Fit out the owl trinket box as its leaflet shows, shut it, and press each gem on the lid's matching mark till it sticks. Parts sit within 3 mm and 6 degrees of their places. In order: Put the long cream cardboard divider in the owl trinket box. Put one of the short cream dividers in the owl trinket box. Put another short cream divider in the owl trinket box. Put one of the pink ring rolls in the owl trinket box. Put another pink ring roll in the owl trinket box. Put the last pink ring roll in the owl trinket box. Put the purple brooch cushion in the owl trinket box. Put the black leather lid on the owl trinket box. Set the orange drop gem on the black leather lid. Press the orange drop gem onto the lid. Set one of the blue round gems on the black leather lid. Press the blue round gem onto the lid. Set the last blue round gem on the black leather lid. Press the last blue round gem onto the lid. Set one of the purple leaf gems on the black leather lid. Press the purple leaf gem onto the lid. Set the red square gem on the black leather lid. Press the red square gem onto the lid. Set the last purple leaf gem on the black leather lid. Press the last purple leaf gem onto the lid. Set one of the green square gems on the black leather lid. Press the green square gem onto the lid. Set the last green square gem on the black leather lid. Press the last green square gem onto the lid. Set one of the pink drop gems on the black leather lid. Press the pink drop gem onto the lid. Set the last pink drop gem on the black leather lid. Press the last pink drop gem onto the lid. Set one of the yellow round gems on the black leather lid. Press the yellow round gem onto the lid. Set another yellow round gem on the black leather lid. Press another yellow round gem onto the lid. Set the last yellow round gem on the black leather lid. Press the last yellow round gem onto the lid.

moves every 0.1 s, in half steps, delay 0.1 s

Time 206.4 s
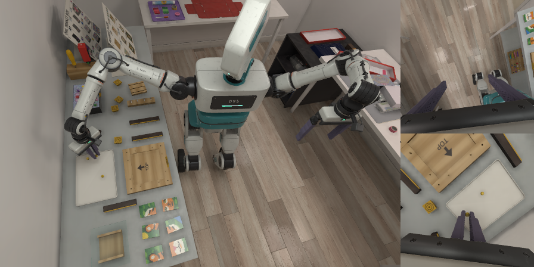C558 R397760370500600499445499416013e426661432 L634676359500600500401500490128e666634423

R445500614502498499500
R445498614502498499500
R445498614501496502500
R447500613
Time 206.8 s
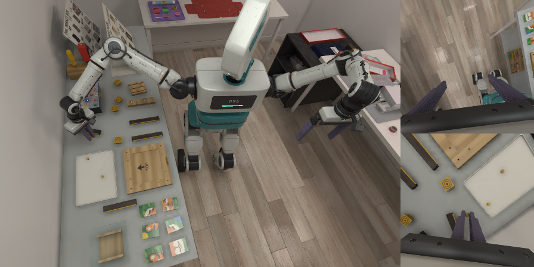C558 R384760395500600499447499415013e430657444 L634676359500600500401500490128e666634423

R447500613502498499500
R444498612502496499500
R444500612
R449500607503498501500
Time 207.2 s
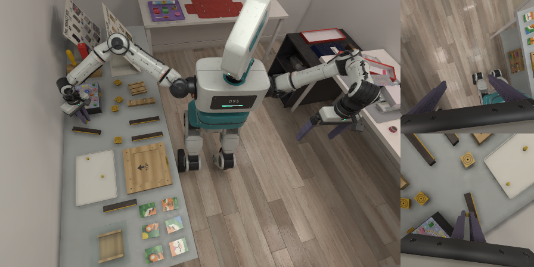C558 R372760420500600499449499414013e432660454 L634676359500600500401500490128e666634423

R453498598503498501500
R462498577
R473500555501498502500
R485500531
